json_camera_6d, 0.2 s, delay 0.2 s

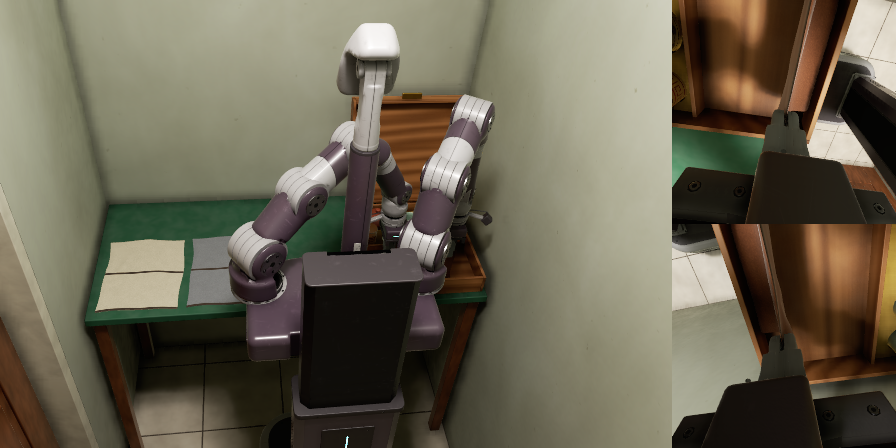R 319 80 1798, -5 77 64, -13 -64 76, 2. L 148 85 1776, -5 77 64, 13 64 -76, 2. Base. Camera 1350, 6 -75 -66
{"right": {"position": [0.319, 0.080, 1.798], "rotation": [-0.991, 0.039, -0.132, -0.126, -0.640, 0.758], "gripper": 0.002}, "left": {"position": [0.148, 0.085, 1.776], "rotation": [0.990, -0.045, 0.132, 0.130, 0.636, -0.761], "gripper": 0.002}, "base": [0.000, 0.000, 0.000]}

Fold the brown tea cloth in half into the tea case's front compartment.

{"right": {"position": [0.318, 0.080, 1.806], "rotation": [-0.990, 0.038, -0.132, -0.126, -0.633, 0.764], "gripper": 0.000}, "left": {"position": [0.147, 0.085, 1.785], "rotation": [0.990, -0.044, 0.133, 0.131, 0.628, -0.767], "gripper": 0.000}, "base": [0.000, 0.000, 0.000]}
